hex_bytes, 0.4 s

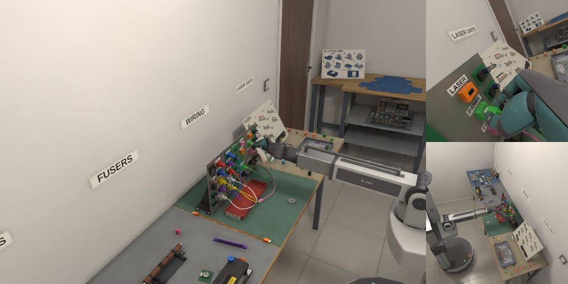R 182 897 1613, -77 40 50, 54 -2 84, 0, tips 19 35 122, 16 60 122, 7 33 70, -8 28 64, -18 30 57. Base. Camera 1964, -3 47 88, 100 6 0

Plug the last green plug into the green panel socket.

8177F48058007368EBFFA800800800800800800800800800800800800800800800800800800
